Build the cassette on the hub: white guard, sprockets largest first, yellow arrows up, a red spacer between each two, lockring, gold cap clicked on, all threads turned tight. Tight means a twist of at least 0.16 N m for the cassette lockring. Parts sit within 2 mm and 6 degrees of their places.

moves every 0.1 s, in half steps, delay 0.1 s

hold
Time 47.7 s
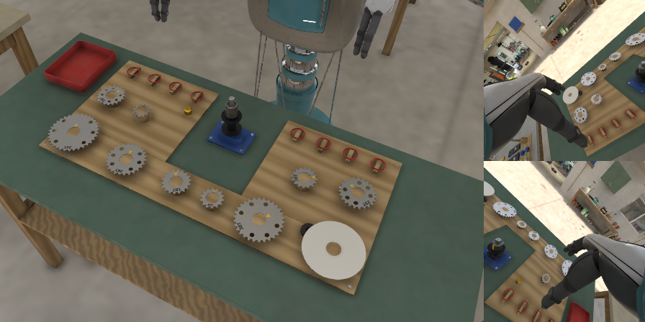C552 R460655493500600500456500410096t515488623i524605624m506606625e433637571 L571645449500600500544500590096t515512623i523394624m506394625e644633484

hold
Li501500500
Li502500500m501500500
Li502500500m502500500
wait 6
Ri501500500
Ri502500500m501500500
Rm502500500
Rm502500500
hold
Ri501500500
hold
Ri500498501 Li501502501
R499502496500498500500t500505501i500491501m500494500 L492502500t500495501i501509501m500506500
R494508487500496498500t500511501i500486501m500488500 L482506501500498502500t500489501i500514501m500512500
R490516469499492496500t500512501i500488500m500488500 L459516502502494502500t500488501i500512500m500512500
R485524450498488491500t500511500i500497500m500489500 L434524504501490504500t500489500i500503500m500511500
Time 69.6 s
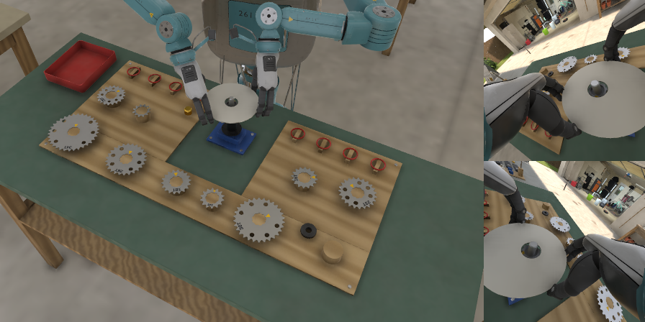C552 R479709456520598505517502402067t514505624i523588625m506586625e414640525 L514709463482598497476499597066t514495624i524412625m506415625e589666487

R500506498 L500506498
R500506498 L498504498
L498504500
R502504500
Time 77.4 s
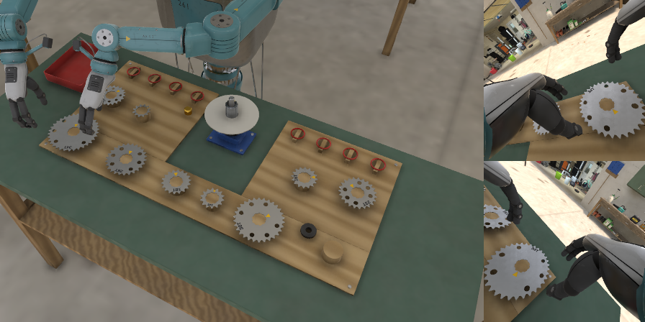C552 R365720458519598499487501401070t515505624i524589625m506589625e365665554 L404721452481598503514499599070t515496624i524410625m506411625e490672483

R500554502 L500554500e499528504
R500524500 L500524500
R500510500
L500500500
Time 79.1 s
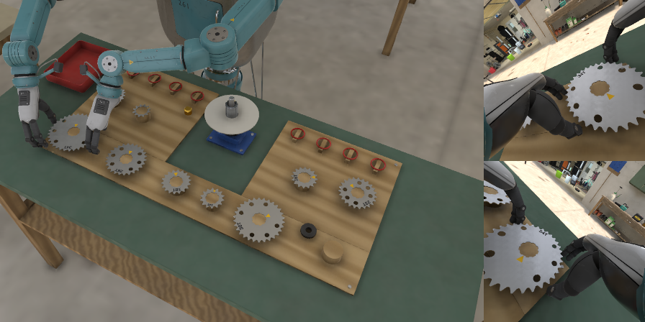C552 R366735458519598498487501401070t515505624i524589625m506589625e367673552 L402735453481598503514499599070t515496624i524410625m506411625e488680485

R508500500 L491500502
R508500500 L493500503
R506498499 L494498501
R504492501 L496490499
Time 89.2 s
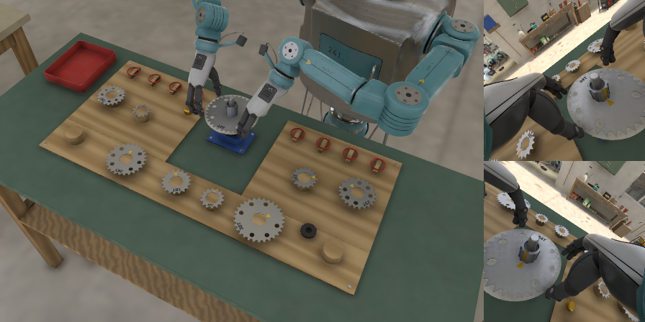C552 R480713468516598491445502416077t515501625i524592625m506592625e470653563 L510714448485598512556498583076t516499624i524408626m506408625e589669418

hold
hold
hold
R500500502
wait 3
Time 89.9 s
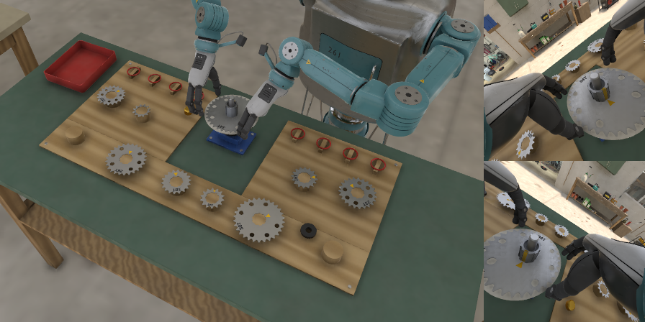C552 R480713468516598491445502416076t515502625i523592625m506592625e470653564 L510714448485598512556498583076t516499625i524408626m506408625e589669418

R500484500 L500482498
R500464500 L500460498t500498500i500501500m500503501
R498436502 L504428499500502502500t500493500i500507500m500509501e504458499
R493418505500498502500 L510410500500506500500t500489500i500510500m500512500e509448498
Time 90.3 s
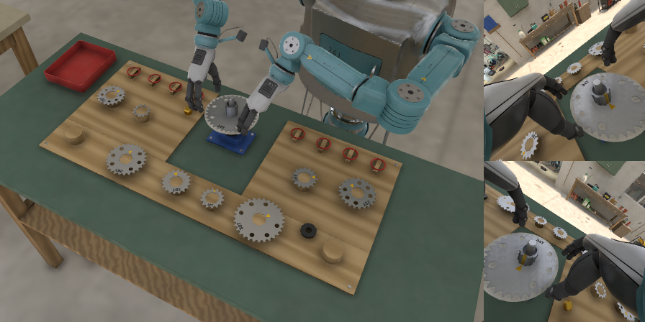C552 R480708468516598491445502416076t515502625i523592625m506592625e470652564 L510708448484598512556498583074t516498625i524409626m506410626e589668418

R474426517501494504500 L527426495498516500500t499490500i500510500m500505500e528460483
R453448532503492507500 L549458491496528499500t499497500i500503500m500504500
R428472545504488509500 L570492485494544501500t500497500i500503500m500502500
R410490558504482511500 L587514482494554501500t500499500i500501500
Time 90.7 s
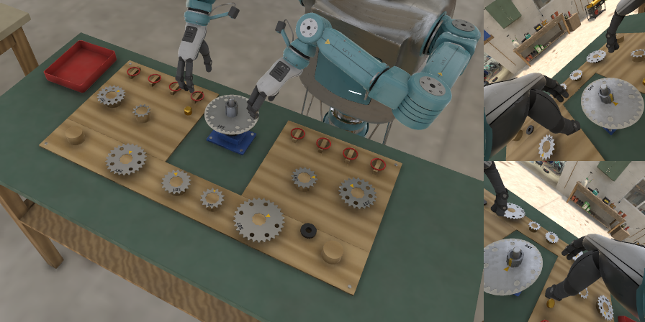C552 R472694473513599493449500414076t515501625i523592625m506592625e472650570 L518695447486598512568501573055t515488625i524418626m506419626e595660414

R402500567506480511500 L595530482494560501500t501491499i500505499m500505499
R400500566506482513500 L595534482494562499500t500500499i500501500m500501500
R404500563506482513500 L597538482494562499500t500501500m500499500e632532472
R414500557506484511500 L597538482492562499500e636526483
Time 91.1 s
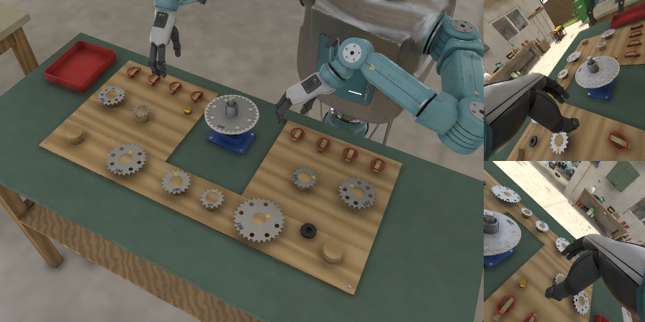C552 R449694489504600498463499407076t515502625i523592625m506592625e474658581 L541702442491599512595504532049t515485624i524421626m506421625e627668401

R437500543504488509500 L597538482492562500500
R460502527503492507500 L595538482494562499500
R481500513 L595538482494562499500
L597538482494562501500
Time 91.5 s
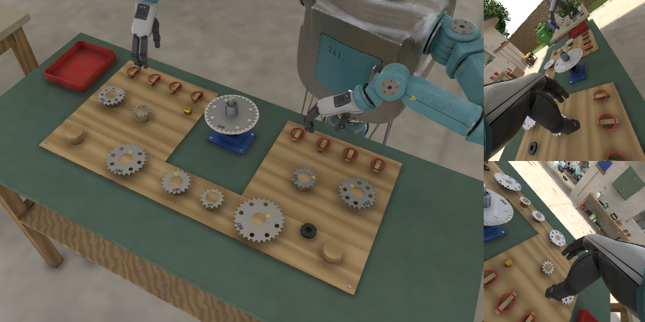C552 R439694495500600500469500405076t515502625i523592625m506592625e474660583 L562710438496600509599505486051t515487624i524420626m506420625e654673403

L597538482494562501500
L597538482494562499500
L595540482492562499500
L595542482492560499500
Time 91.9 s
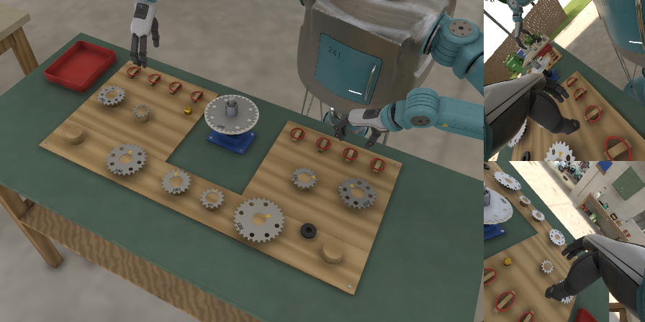C552 R439694495500600500469500405076t515502625i523592625m506592625e474659583 L580717435498600505586505449051t515487625i524420626m506420625e669675408

L585550484494554499500
L568558486496544497500
L540556491498526498500
L517544497498510498500
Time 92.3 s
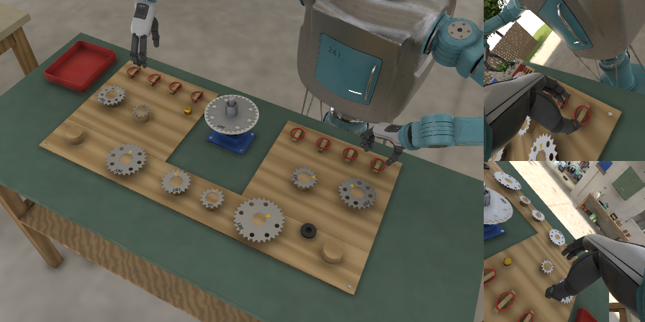C552 R439694495500600500469500405076t515502625i523592625m506592625e474659583 L596727432499600501562502422051t515487625i524420626m506420625e679676414

L504526499
hold
L500502500500500500500
hold
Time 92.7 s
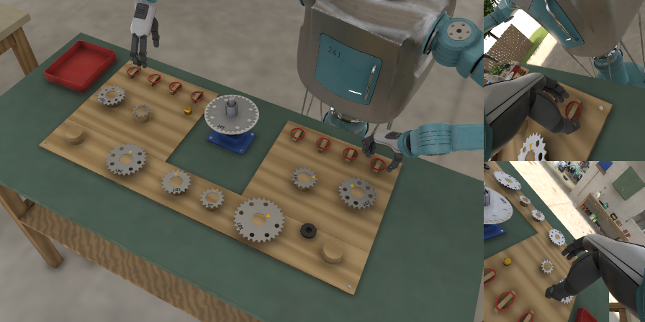C552 R439694495500600500469500405076t515502625i523592625m506592625e474659583 L597732432499600501560501420051t515487625i524420626m506420625e680677415

hold
L500506500
L502514500
L502518502
L500518502
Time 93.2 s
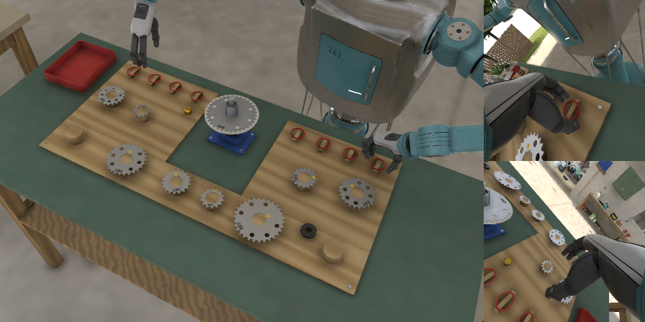C552 R439694495500600500469500405076t515502625i523592625m506592625e474659583 L597734432499600501560501420051t515487625i524420626m506420625e680677415

L500512500
hold
hold
Lt500497500i500503500m500503500
Lt500491500i500509500m500509500
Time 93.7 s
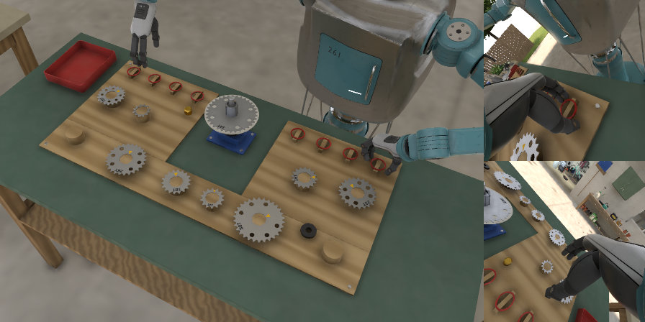C552 R439694495500600500469500405076t515502625i523592625m506592625e474659583 L597736432499600501560501420051t515487625i524420626m506420625e680678415

Lt500498500i500501500m500501500
Lt500497500i500501500m500501500
Lt500497500i500505500m500504500
Lt500495500
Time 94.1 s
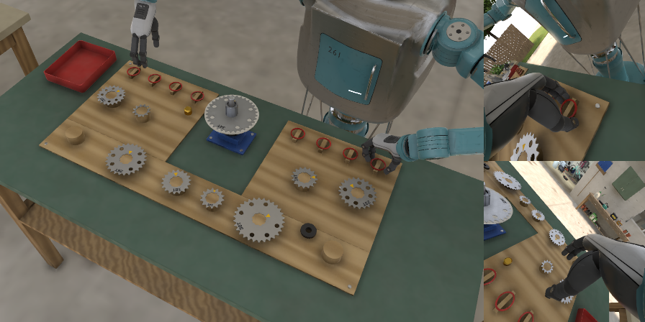C552 R439694495500600500469500405076t515502625i523592625m506592625e474659583 L597736432499600501560501420042t515482625i524424626m506424625e680678415

Lt500495500m500505500
Lt500497499i500502499m500500499
hold
hold
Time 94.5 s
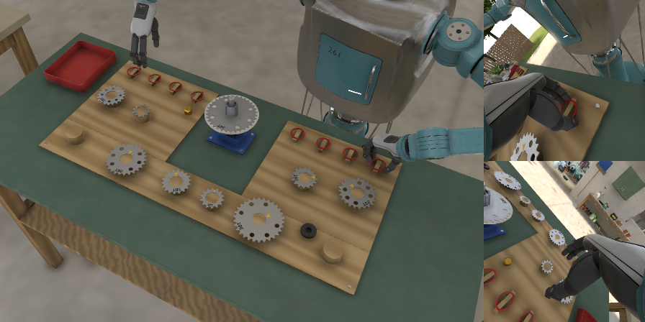C552 R439694495500600500469500405076t515502625i523592625m506592625e474659583 L597736432499600501560501420038t515481624i524428626m506427625e680678415

L500498500
L500488500
L500476500
L498460500
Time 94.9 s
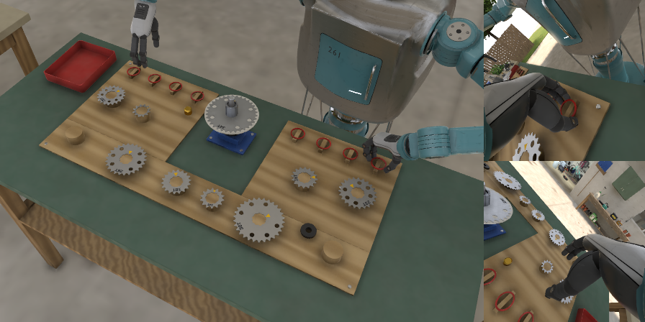C552 R439694495500600500469500405076t515502625i523592625m506592625e474659583 L597733432499600501560501420038t515481624i524428625m506427625e680677415

L500448500
L500454500
L500470500
L500486500
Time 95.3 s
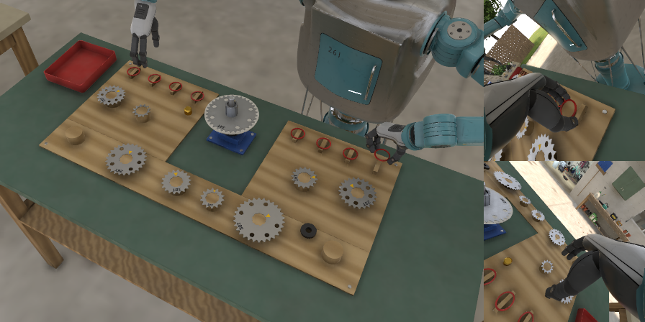C552 R439694495500600500469500405076t515502625i523592625m506592625e474659583 L597725432499600501561501420038t515481624i524428625m506427625e680675415

hold
hold
L487494504e487494491
L470488509498498498500
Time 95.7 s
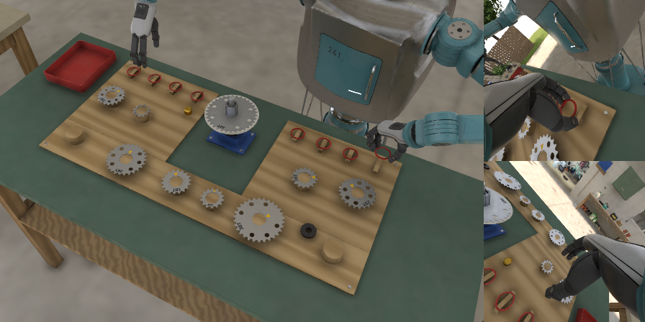C552 R439694495500600500469500405076t515502625i523592625m506592625e474659583 L597724432499600501561501420038t515481624i524428625m506427625e680675415

L446480516496494497500
L424472522496492497500
L407464527496492497500
L399460530496490499500
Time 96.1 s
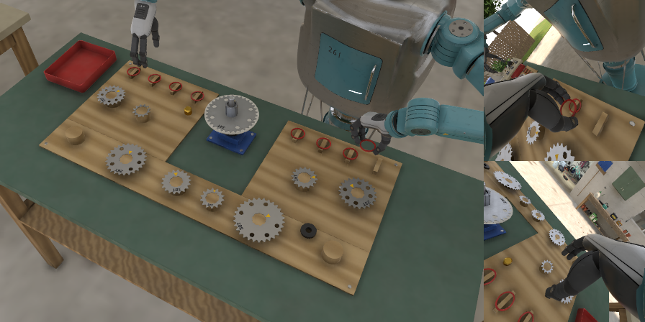C552 R439694495500600500469500405076t515502625i523592625m506592625e474659583 L581718436502600498564498423038t515481624i524428625m506427625e663676406

L396460531496490499500e384484468
R500500500 L397460529496490499500e382474478
L397460529494488499500
L398460531494488499500
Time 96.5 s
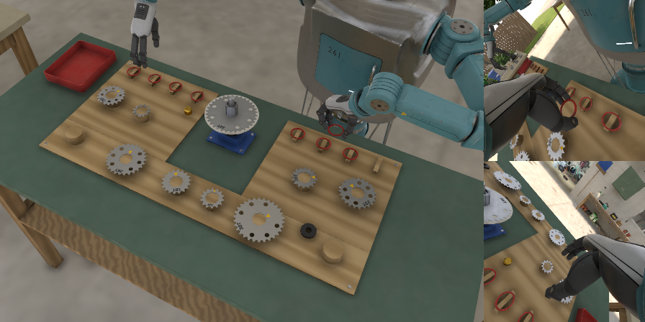C552 R439694495500600500469500405076t515502625i523592625m506592625e474660583 L559709443504600495570494429038t515481624i524428625m506427625e638671401

L398462531496490497500t502497500
L397462529496490497500
L397462529494490499500e395460529
L396462531494490499500e399458538
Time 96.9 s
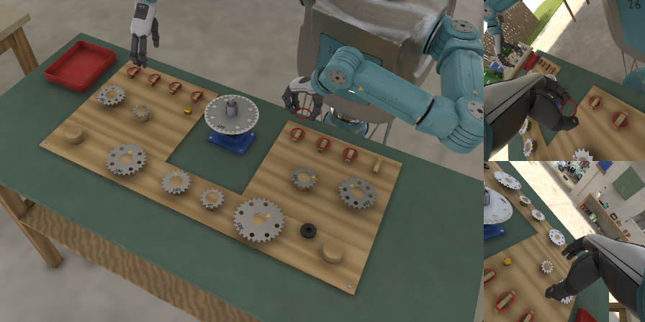C552 R439694495500600500469500405076t515502625i523592625m506592625e474659583 L537701449507599492575489435038t516480624i524428625m506427625e613664405

L396466531494490499500e404464547
L394474531496490499500e404470557
L390480530496490499500t499497500
L392490530494490499500
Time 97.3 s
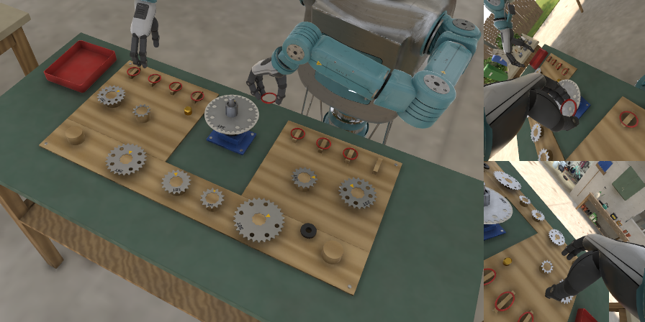C552 R439694495500600500469500405076t515502625i523592625m506592625e474659583 L514694456510599490579486441038t516480624i524428625m506427625e591657417

L403504526494490499500e425478575
L419516521496492501500e443484566
L447534512498494502500e463506542
L473550505e481524517
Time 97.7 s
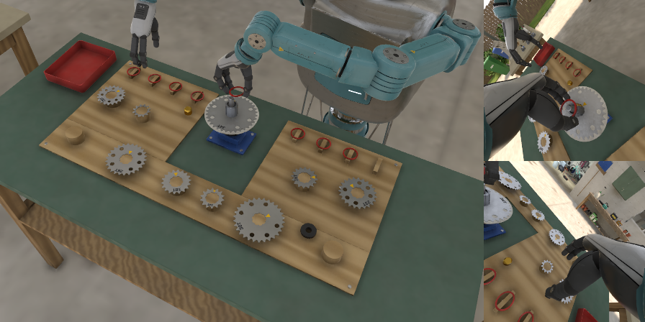C552 R439694495500600500469500405076t515502625i523592625m506592625e474659583 L498696461512598487582483446038t515480625i524428625m506427625e579654429

L488548498e496524499
L496534497
L500518500
hold
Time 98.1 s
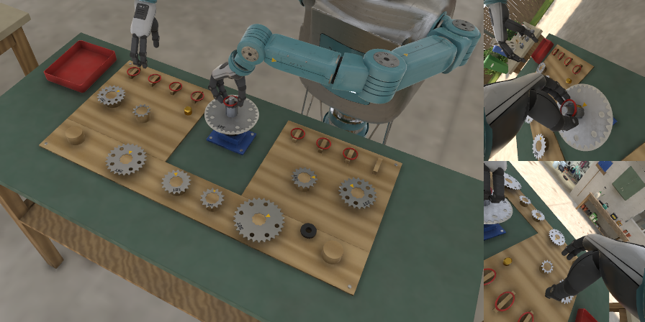C552 R439694495500600500469500405076t515502625i523592625m506592625e474660583 L496705461512598487583483447038t515480625i524428625m506427625e577659431

hold
hold
L498500498498500500500
L498502498
L498504498498500500500
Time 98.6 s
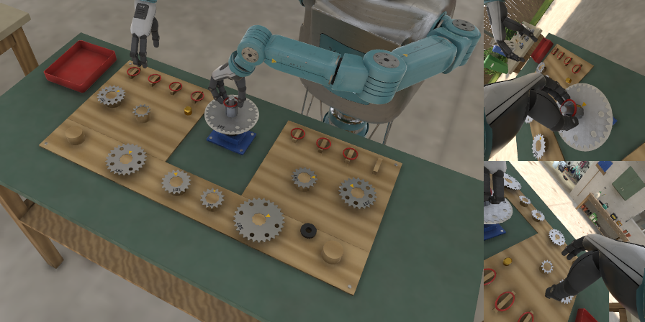C552 R439694495500600500469500405076t515502625i523592625m506592625e474660583 L496705461512598487583483447038t515480625i524428625m506427625e577659431

L498506500
L500504500
L500504500
L503502496
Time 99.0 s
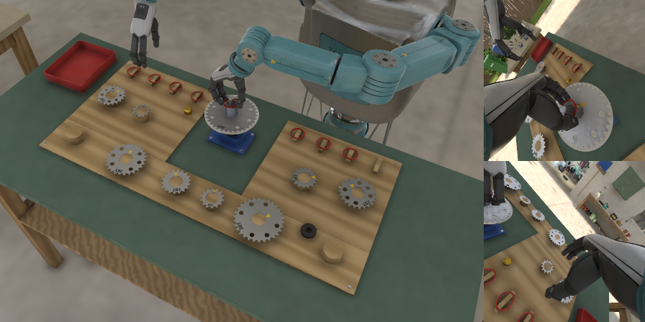C552 R439694495500600500469500405076t515502625i523592625m506592625e474660583 L496706461512598486583482447038t515480625i524428625m506427625e577659432

L505502497502500500500
L505500497507500507500
L503502496514500513500
L503504494517500516500
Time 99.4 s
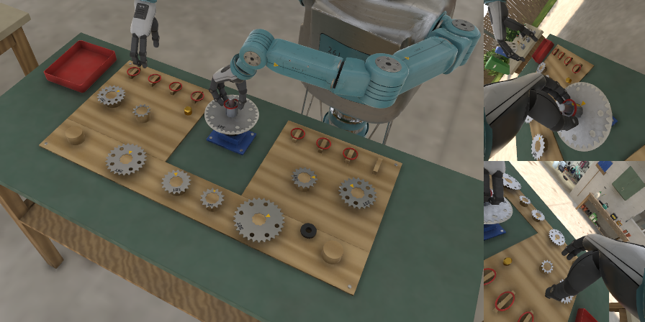C552 R439694495500600500469500405076t515502625i523592625m506592625e474660583 L496707460507599491584489446038t515480625i524428625m506427625e579661428

L503504496515500515500
L500508498508500510500
L500514500504500503500
L500518500
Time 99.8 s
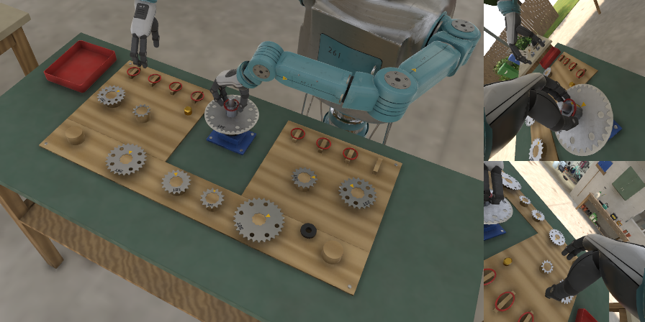C552 R439694495500600500469500405076t515502625i523592625m506592625e474660583 L496708460500600498584499446037t515480625i524429625m506427625e583665423

L500518500i500502500m500502500
L500518500
L500516502
L500510500t500501500i500498500m500498500
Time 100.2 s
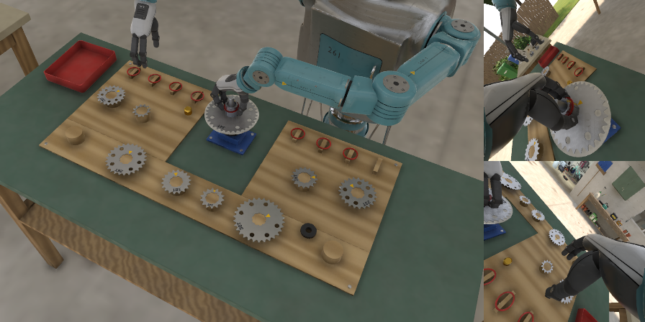C552 R439694495500600500469500405076t515502625i523592625m506592625e474660583 L496712460500600498584499446033t516478624i524431625m506429625e583667423

Lt500505500i500493500m500494500
L500500500t499508500i500490500m500492500
hold
Lt500504500
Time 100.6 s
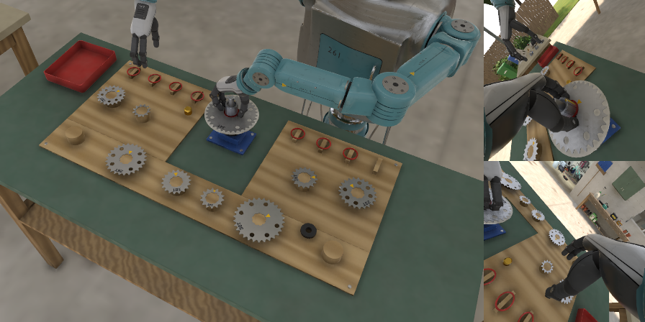C552 R439694495500600500469500405076t515502625i523592625m506592625e474660583 L496713460500600498584499446048t515484624i524422625m506421625e583668423

hold
hold
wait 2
R509504485500502500500t500504500i500495500m500495500 L500482500502494500500
R521510465498504498500e495486483 L500458498502488500500t500503500i500498500m500498500
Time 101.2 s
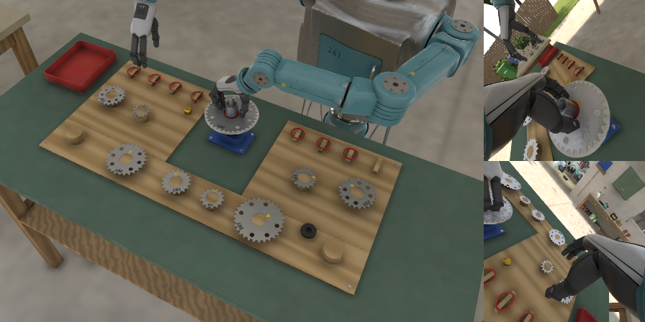C552 R439694494500600500468500405074t515502625i523591625m506591625e474659582 L496711460500600499585499447050t515486624i524420625m506420625e583667423

R539520434499508496500t500504500i500495500m500495500e489476463 L501430492504478501500t500506500i500494500m500494500
R554526410497512495500t500504500i500497500m500497500e486470446 L506416481506468499500e520438492
R563532396497514495500t500506500i500497500m500497500e484468432 L516432450506464499500e535450478
R567532393495514495500t500501500i500499500m500499500e485468418 L524460419508462500500e548474464
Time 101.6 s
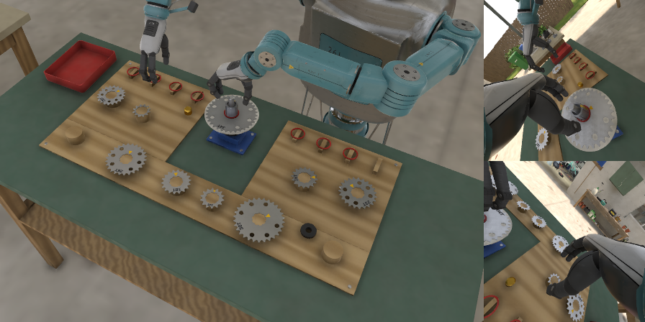C552 R450699477503600498461500408063t516508625i523586625m506586625e471653571 L498696455500600502594501466061t515491625i524415625m506415625e587656421

R570534389495514493500t500503500i500497500m500498500e489470408 L531488392508462500500
R568534389495514493500t500499500i501500500m501500500 L536508377508460501500
R568532389495516495500 L538524375508460501500
R568532391495516495500i500501500 L538536377508460500500
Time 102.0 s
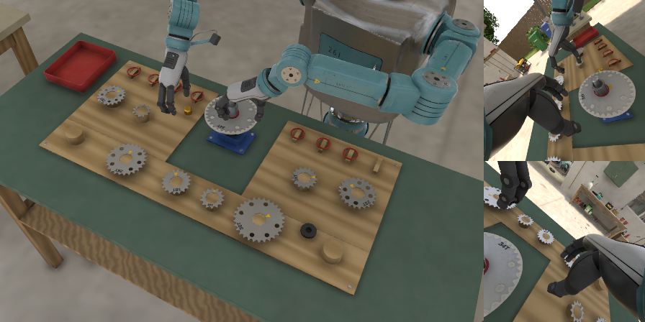C552 R465707453507600495451499413061t516509625i524585625m507585625e470648549 L505697431498600508600503495062t515491624i524415625m506415625e601657411

R566532390495514493500e519490381 L535546378506458499500
R566532390495514493500 L535552380506458499500
R566532388495514495500 L537554383508460501500e545522480
R568532389495516495500m499500500 L537554383508460501500
